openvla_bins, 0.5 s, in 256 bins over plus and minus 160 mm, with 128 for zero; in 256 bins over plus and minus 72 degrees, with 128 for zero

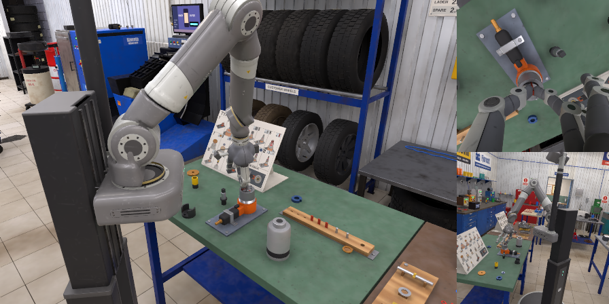R 54 113 1253, 6 85 52, -22 -50 84, 0, tips 0 -11 176, 30 96 176, 0 10 177, -30 95 176. Base. Camera 752, -2 -91 -40

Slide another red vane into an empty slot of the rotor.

130 136 132 128 128 128 0 128 124 130 128 128 128 128 134 131 128 128 128 128 128 128
